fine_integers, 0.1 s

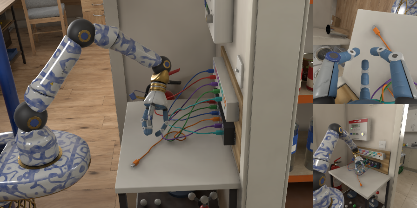R 472 35 969, -18 -64 -75, 20 72 -66, 27, tips 0 -21 146, 19 11 147, -18 11 147. Base. Camera 553 -1216 1763, -4 88 -48, 100 1 -6
47200,3499,96852,-3819,-28215,10720,2706,0,-2110,14644,1904,1119,14656,-1835,1104,14669,0,0,0

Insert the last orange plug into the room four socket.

44399,2777,94296,-6443,-27253,10011,2714,0,-2118,14644,1904,1129,14652,-1885,1077,14656,14,4,0
